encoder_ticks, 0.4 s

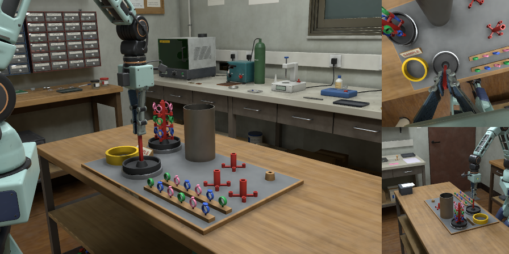R joints -30 20 11 113 -4 47 18, 369 273 150, 0 1 -100, 40 -91 -1, 8. Torso joints 403. Base. Camera 215 -782 429, 27 93 -26, 96 -29 -3
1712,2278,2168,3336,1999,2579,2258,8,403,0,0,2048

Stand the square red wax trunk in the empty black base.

1710,2289,2166,3341,1996,2563,2261,8,403,0,0,2048
